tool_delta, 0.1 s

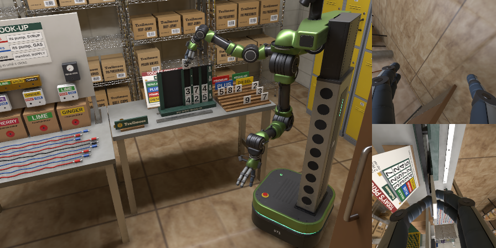R -34 662 2032, -40 90 -18, 34 -4 -94, 1, tips 0 -10 145, 12 9 146, -12 8 146. L 252 1067 1221, -38 81 -45, 52 59 62, 126, tips 0 75 145, 12 -74 147, -12 -74 147. Base. Camera 1760, -3 49 87, 100 6 0

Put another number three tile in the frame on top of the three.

R503493506500500499499t500508497i500494497m500492497 L500500500 B500500500
